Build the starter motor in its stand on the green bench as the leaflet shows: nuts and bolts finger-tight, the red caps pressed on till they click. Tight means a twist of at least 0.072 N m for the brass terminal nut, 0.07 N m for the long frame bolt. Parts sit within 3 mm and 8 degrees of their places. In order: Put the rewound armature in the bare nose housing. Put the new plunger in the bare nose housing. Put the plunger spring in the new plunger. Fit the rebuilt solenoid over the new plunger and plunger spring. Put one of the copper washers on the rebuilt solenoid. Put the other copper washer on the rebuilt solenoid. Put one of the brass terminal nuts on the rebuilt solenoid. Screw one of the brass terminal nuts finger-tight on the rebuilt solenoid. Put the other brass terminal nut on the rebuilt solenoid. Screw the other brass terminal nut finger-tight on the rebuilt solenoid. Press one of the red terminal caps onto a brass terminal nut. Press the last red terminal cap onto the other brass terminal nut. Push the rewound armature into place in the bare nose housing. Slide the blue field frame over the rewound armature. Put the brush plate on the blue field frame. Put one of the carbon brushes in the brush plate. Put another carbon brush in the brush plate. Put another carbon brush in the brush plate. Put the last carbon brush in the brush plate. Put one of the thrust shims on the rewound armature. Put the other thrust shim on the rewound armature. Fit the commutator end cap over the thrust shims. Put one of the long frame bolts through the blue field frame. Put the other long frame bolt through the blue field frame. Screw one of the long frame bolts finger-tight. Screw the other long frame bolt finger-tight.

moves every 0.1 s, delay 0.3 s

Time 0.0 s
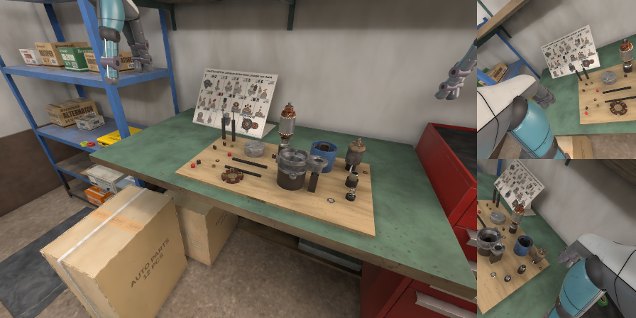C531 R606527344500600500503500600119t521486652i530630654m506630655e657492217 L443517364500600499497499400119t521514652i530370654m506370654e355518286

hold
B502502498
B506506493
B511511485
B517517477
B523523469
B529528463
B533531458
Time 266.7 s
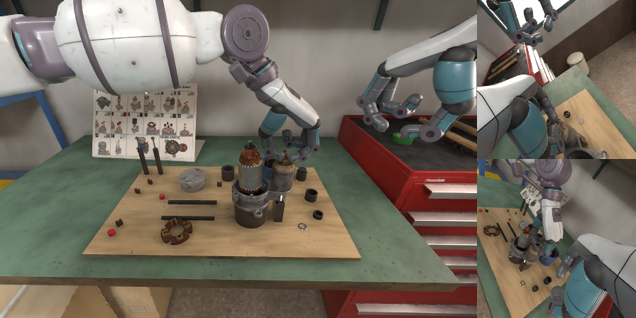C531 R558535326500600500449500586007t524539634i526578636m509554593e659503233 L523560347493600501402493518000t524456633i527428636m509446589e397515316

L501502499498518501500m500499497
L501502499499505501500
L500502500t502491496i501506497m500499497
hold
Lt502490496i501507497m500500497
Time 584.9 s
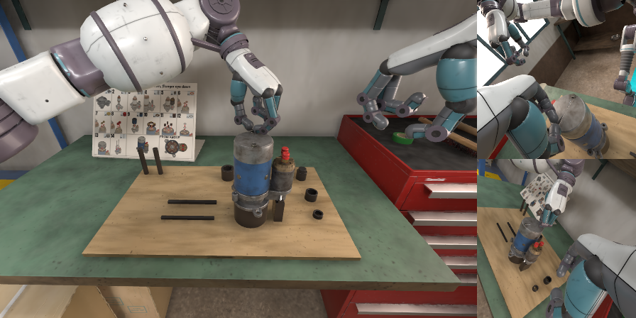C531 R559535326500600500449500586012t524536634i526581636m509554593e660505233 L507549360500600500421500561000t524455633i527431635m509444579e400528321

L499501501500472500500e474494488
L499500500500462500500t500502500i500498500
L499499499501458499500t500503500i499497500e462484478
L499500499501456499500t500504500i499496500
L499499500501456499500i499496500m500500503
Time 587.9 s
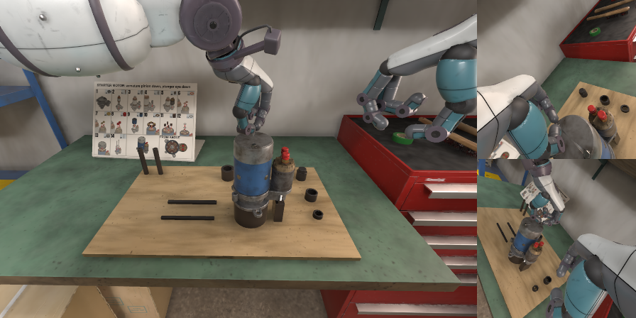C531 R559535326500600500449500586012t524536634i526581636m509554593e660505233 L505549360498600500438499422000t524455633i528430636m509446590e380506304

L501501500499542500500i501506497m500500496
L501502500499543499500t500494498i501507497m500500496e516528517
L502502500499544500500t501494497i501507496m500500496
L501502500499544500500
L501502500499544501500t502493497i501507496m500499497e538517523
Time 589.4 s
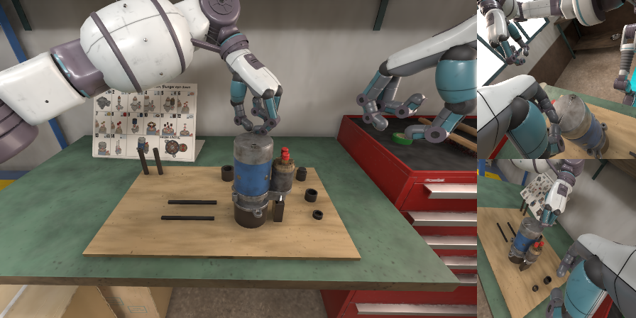C531 R559535326500600500449500586012t524536634i526581636m509554593e660505233 L507549360500600500420500560000t524455633i527431635m509445579e400529321

L499501500500461500500t500502500i500498500
L499499499501458499500t500502500i500498500e464484479
L499499499501456499500t500504500i499495500
L499498499501456499500t500504500i499496500e470474477
L499499499501456499500t500502500i499496500m500501505
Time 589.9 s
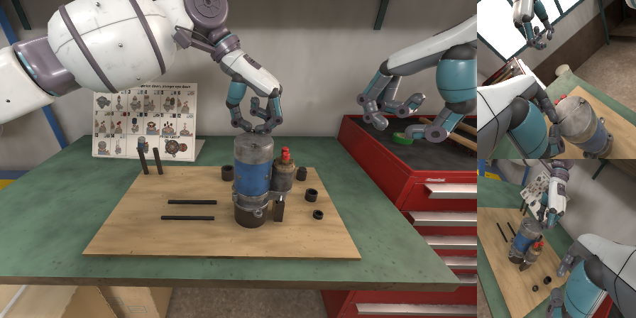C531 R559535326500600500449500586012t524536634i526581636m509554593e660505233 L507550360498600499401498512000t524457633i527429635m509445579e388524314

L498499499501457498500m500501508e484469481
L498500499501458498500t500499500m500501509
L499499500501458499500m500500508
L500499500501457500500e510467494
L500499499501456500500
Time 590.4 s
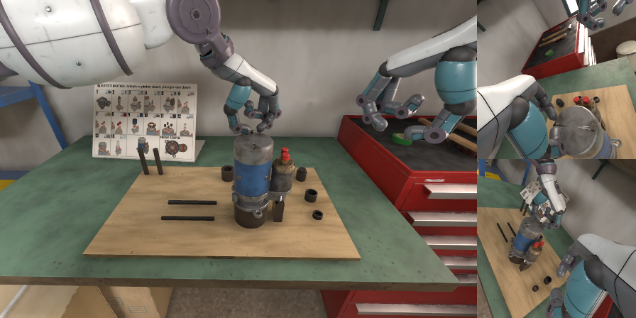C531 R559535326500600500449500586012t524536634i526581636m509554593e660505233 L506550360499600499420499440005t524460633i526424635m509446587e378511305

L500499498501456500500m500499502e524466500
L500499499501456501500
L500499500501469501500
L500499500501486501500
hold
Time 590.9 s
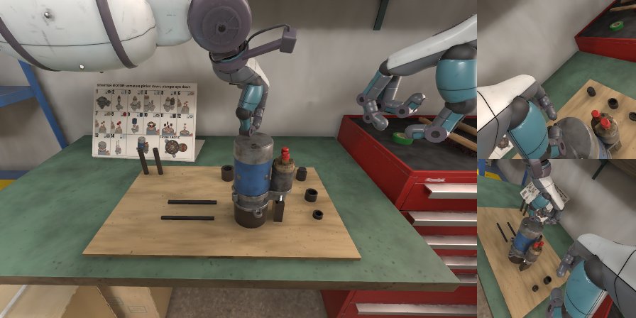C531 R559535326500600500449500586012t524536634i526581636m509554593e660505233 L505550360501600498483499402004t524460633i526424635m509446593e387496304

hold
hold
hold
Lt500497500i500503500
L500500500500503500500t500495500i501505500
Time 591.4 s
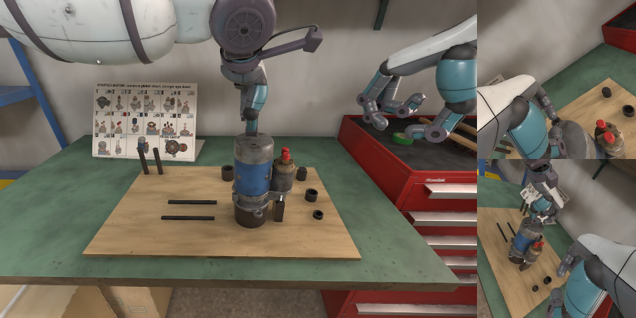C531 R559535326500600500449500586012t524536634i526581636m509554593e660505233 L505549359500600499495499400004t524460633i526424635m509445593e390493305

L500500501500507500500
L500500501500511500500t500496500i501505500
L500500500500518500500t500501500i500505500e486509496
L500501500500525500500i500505500
L500501501500534500500t500500499i500500499
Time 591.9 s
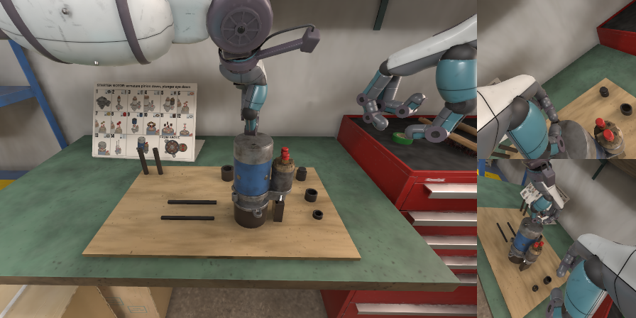C531 R559535326500600500449500586012t524536634i526581636m509554593e660505233 L505549360500600499486499401000t524456634i527429635m509445593e388495305

L501502501500540500500t501497499i501503498m500500498e478529499
L500501500499543499500t501494498i501505497m500501496
L501500500499543499500t501493497i501506497e489529504
L501501500499542499500i501507496m500500496
L502501499499542499500t500494497i501508496m500500496
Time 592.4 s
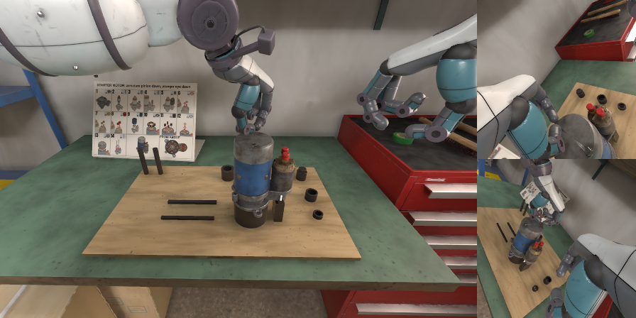C531 R559535326500600500449500586012t524536634i526581636m509554593e660505233 L506549360498600500433499426000t525455633i527430636m509445591e379506304

L502502499499542500500m500500496
L502502499499543500500m500500496e520526519
L502502499499544500500m500500496
L501502499499545500500
L501502499499544501500m500500496e539517523
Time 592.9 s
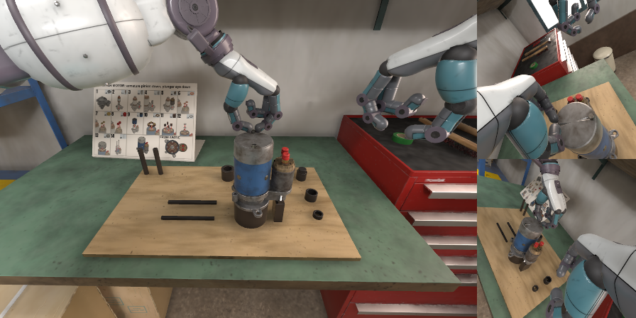C531 R559535326500600500449500586012t524536634i526581636m509554593e660505233 L506549360499600501400499491000t524455633i527431636m509446585e382521310

L501502499499543501500e540508520
L500502500499530501500
L500502500499514501500m500498498
hold
hold
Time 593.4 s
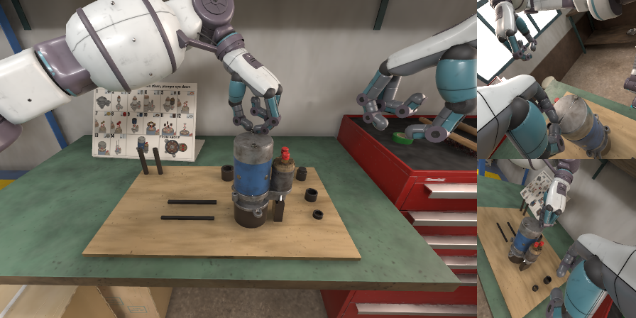C531 R559535326500600500449500586012t524536634i526581636m509554593e660505233 L506549359501600500419500558000t524455633i527431636m509446580e398528320

L499502500499497501500i501506497
L499502500500493501500t500497499i500502499
L499502500500481501500t500501500i500499500
L499501500500469500500e472494487
L499501500500461500500t500502500i500499500
